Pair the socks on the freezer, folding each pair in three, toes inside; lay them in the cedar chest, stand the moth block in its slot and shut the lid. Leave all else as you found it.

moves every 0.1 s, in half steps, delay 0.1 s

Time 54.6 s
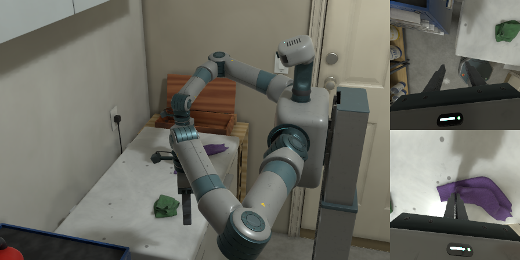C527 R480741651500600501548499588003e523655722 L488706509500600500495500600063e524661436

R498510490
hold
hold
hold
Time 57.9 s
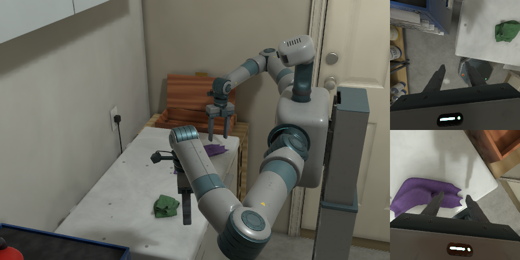C527 R520740698493600497590507543070e588660755 L488706509500600500495500600063e524661436

hold
hold
R486498488500466498494
R472496478502432498489
R459496470504406497500e427484486
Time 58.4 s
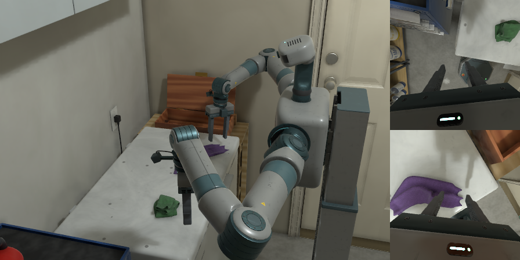C527 R520740697494600497586507551058e587660755 L489705510500600500495500600063e524661436

R454496469504398497494e422480482
R452494467504396497500
R452494467504396497495
R452492467504394499500
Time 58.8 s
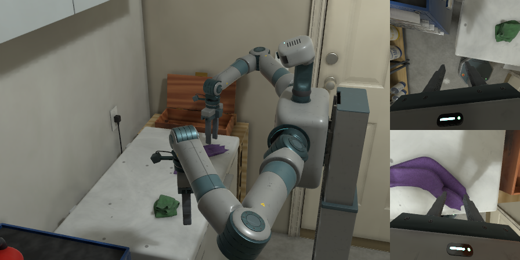C527 R512739692498600496545504589047e575658753 L488706509500600500495500600063e524661436

R452494467504394501495
R452494469504394501500e429488473
R455496471504400501500e430484469
R466496477504424501500e447486476
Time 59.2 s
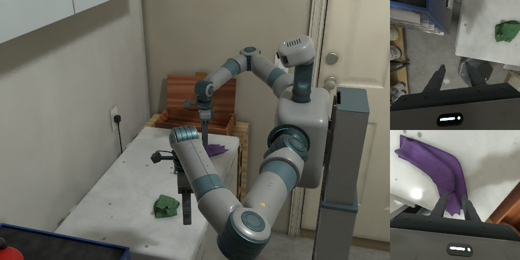C527 R504738687500600498487502599043e563656749 L488705509500600500495500600063e524661436

R480498487502454502500e472496488
hold
R500498500
hold
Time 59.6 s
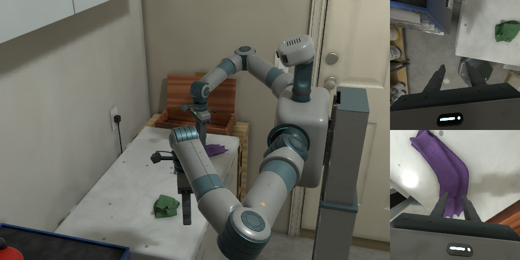C527 R500738684500600500461500592043e557655746 L488706509500600500495500600063e524661436

hold
hold
R502524500509500505500
R502548500517500507500
R502562500517500507500
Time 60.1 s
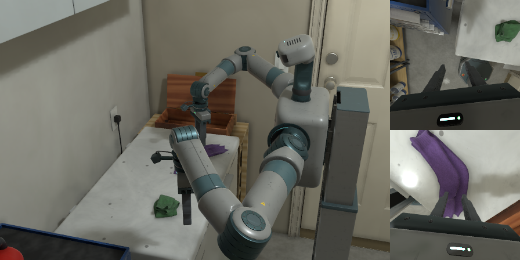C527 R500739685499600501461499592043e556655746 L488706509500600500495500600063e524660436

R502558500513500506500
R502538500
R504520497502500502471
R508504489
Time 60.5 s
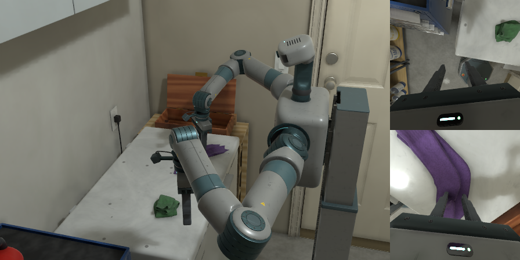C527 R500748684496600509461490592043e552659744 L488706509500600500495500600063e524660436

R511498478500500500464
R511498480
R506496489498500500500
R496486501491500497500
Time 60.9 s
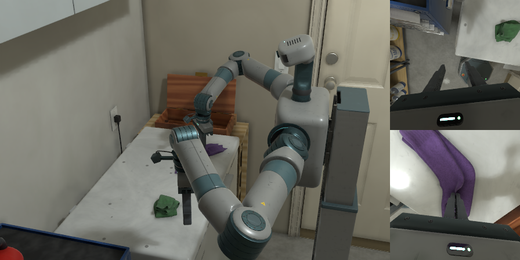C527 R501749682496599509461490592003e550660743 L488706509500600500495500600063e524660436

R485478508485500494500
R474476514485500494500
R466484518487500494500
R463494520e495496497
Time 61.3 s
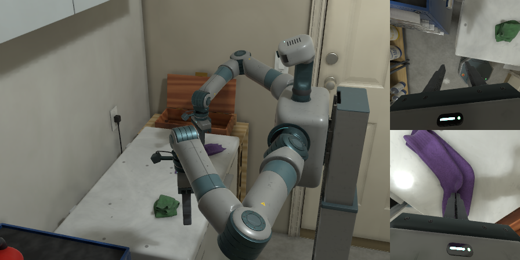C527 R499747683498600503461496592003e552659744 L488706509500600500495500600063e524660436

R463502520496500499500
R472504517
R484502511
R495502505
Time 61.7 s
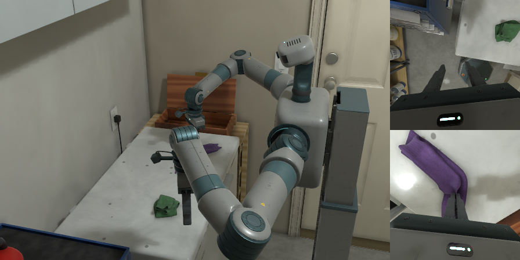C527 R493746686500600500461500592003e552659744 L488706509500600500495500600063e524661436

hold
hold
hold
R502498500500500500529
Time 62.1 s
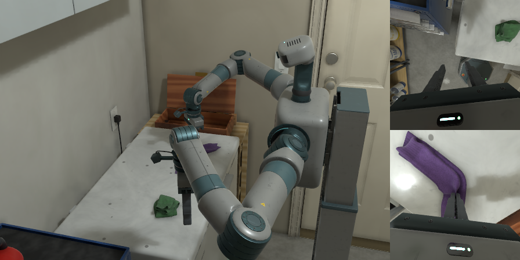C527 R492747686500600500461500592003e551659744 L488706509500600500495500600063e524661436

hold
hold
hold
R500496502500500500506
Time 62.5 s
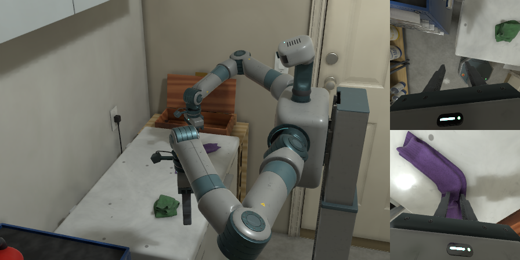C527 R492747686500600500461500592032e551659744 L488706509500600500495500600063e524661436

R499482506
R500466512500504500514
R514450510498520500500
R532444507498540500504
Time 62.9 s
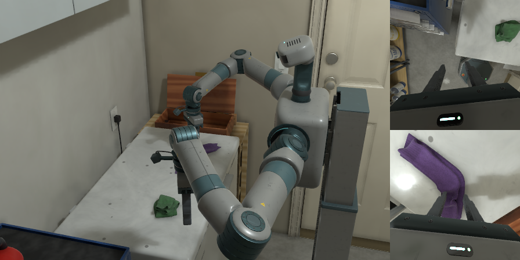C527 R492745687500600500461500592052e552658744 L488706509500600500495500600063e524661436

R548458508498562500500
R557478515496580499503e552490522
R560496521496588499500
R560502523496592499503
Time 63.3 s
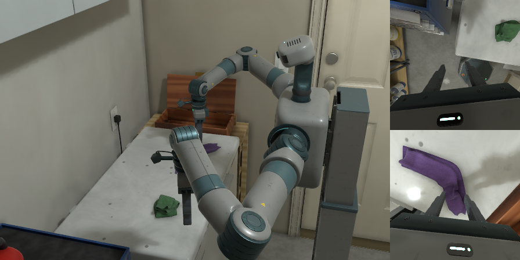C527 R499738689499600498496502600059e559655747 L488706509500600500495500600063e524661436

R563506524496592501500
R563506524496594501503
R563506524494594501500e575512522
R561506525496594503504
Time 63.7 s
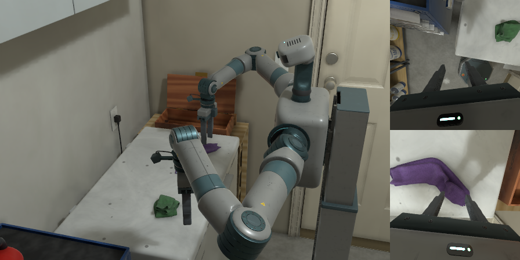C527 R507738692498600497540504591065e570657751 L488706509500600500495500600063e524661436

R560506523496592503500
R556506523496588503500
R543504517496566503500
R526502512498542502500
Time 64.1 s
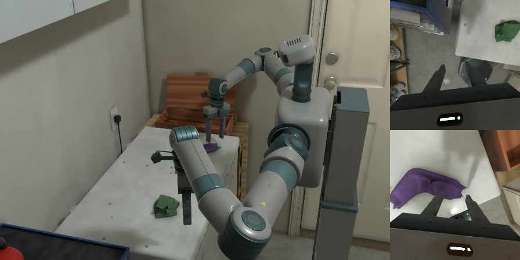C527 R518740696494600497584507554069e583659754 L488706509500600500495500600063e524661436

R513500504
hold
hold
hold
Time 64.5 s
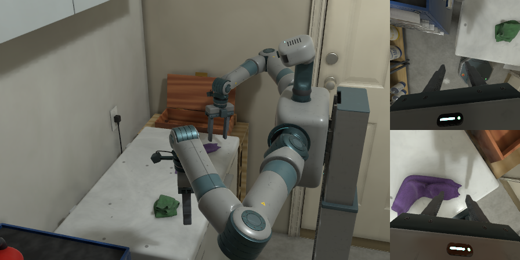C527 R520740697493600497590507543069e587660755 L488706509500600500495500600063e524661436

hold
R500524502500498500497
R499550504500496500500
R497564505e488518500
R499560504
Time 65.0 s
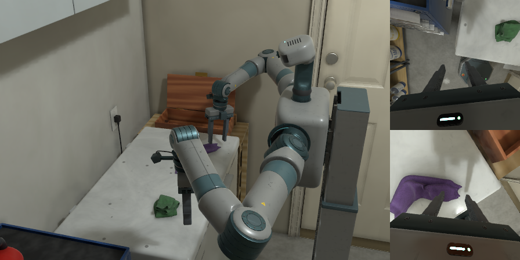C527 R520745698494600497590507544066e587662755 L488706509500600500495500600063e524661436

R500538502
R500520500500500500474
R491508493
R480506487500500500490
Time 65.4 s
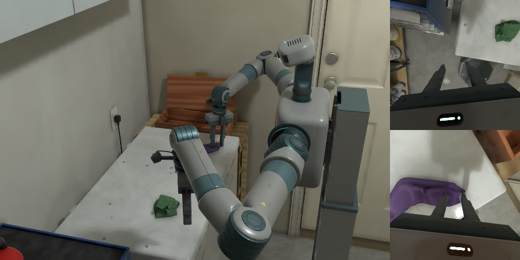C527 R519750698494600497589507545040e585664755 L489705509500600500495500600063e524661436

R469508483500500500490
R469508483500500500490
R478508489500500500490
R491508493500500500490
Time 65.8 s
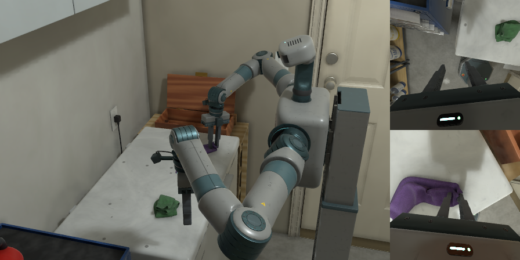C527 R514750695493600497589507545019e580663754 L488706509500600500495500600063e524661436

R498508498500500500490
R500508500500500500490
R504508501500500498495
R504510501500500498495
